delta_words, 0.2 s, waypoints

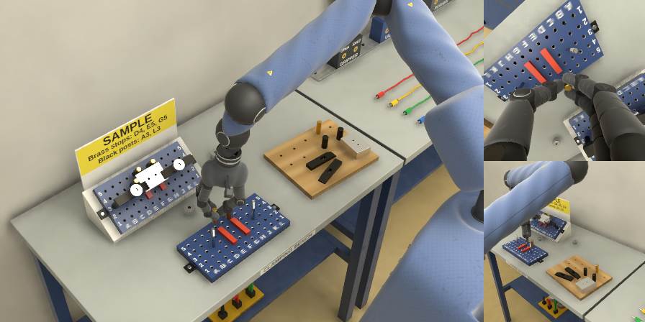R -51 1206 1069, -15 99 0, -99 -15 -6, 0, tips 0 -11 176, 15 6 177, -15 11 178. Base. Camera 2155, 1 70 72, 100 -1 0

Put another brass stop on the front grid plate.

R down 1 away 1 tipaway 0t500504498i500498499m500496499 B500500500
